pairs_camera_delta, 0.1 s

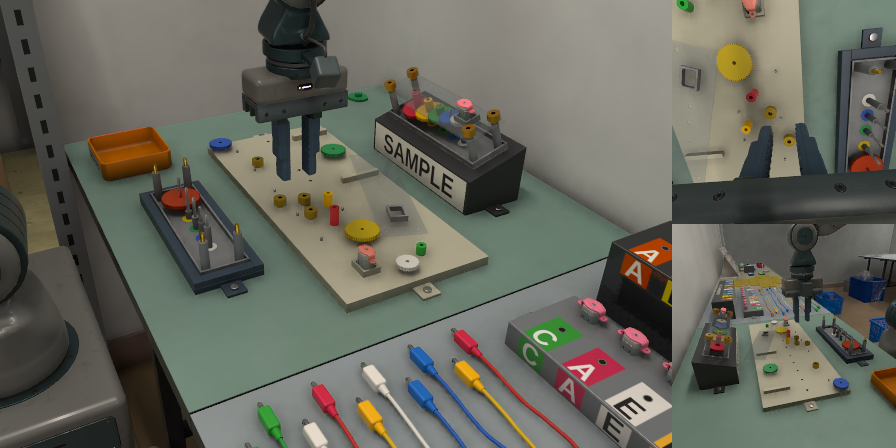R -47 -70 805, -2 85 53, -88 24 -42, 23. Camera 1275, 1 -85 -53

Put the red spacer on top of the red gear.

position x=+39 y=+16 z=+1 rotation rx=+0.0 ry=+0.2 rz=-0.2
